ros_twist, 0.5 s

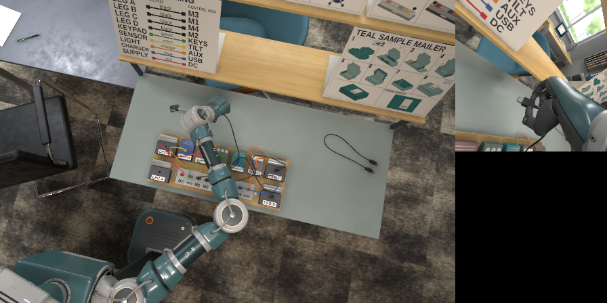R 685 -252 1071, -7 -24 -97, 98 -21 -2, 5, tips 19 32 107, 18 60 109, 6 45 62, -10 43 56, -22 42 51. Base. Camera 375 -365 2155, 16 4 -99, 23 -97 -1

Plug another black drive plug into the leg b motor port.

twist: {linear: {x: -0.034, y: 0.115, z: 0.009}, angular: {x: -0.55, y: -0.07, z: 1.10}}
gripper: {position: 0.000}
thumb: {thumb_x: 0.000, thumb_y: 0.000, thumb_z: 0.000}
index: {index_x: 0.000, index_y: 0.000, index_z: 0.000}
middle: {middle_x: 0.000, middle_y: 0.000, middle_z: 0.000}
ring: {ring_x: 0.000, ring_y: 0.000, ring_z: 0.000}
little: {little_x: 0.000, little_y: 0.000, little_z: 0.000}
cmd_vel: {linear: {x: 0.000, y: 0.000}, angular: {z: 0.000}}
